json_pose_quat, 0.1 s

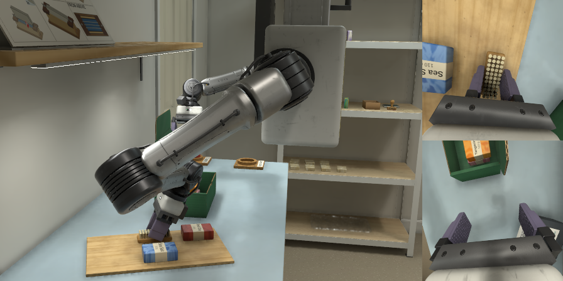R 404 -427 174, -3 50 -87, 100 6 0, 94. L 351 133 31, 39 18 -90, 41 -91 0, 33. Base. Camera -11 1271 524, 19 -96 -21, -98 -19 2
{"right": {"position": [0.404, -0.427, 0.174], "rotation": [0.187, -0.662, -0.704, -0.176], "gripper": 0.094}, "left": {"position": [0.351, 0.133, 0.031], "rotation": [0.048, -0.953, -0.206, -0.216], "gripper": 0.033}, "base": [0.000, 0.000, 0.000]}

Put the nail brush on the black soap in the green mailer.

{"right": {"position": [0.404, -0.427, 0.175]}, "left": {"position": [0.351, 0.133, 0.049], "gripper": 0.000}}
